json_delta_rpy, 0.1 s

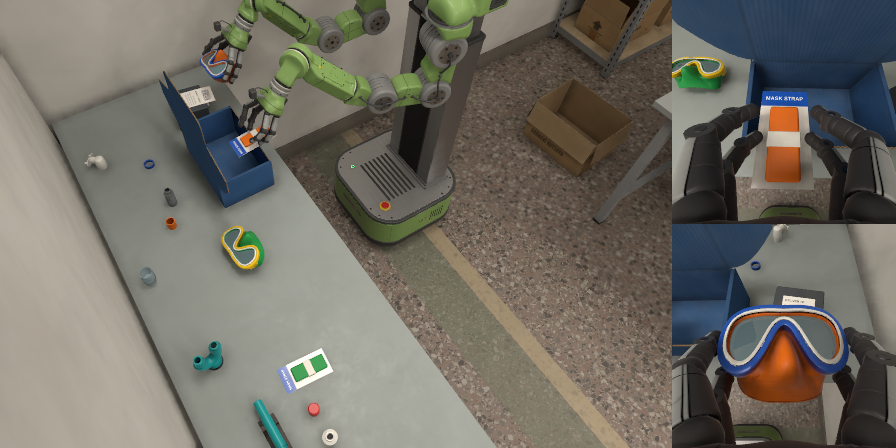R 612 -249 186, 66 1 -75, 1 -100 0, 126, tips 19 -73 146, 18 70 146, -18 52 148, -18 -63 150. L 655 66 192, 65 0 -76, 0 -100 0, 55, tips 18 36 147, 18 -35 147, -18 -33 150, -18 34 150. Base. Camera 1032 1111 1378, -29 -45 -84, -85 53 1

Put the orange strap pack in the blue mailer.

{"right": {"position": {"x": 0.4, "y": -0.2, "z": -0.3}, "grip": 0.99}, "left": {"position": {"x": 18.2, "y": -7.4, "z": -8.3}, "rotation": {"roll": 0.0, "pitch": 2.3, "yaw": 0.3}}}
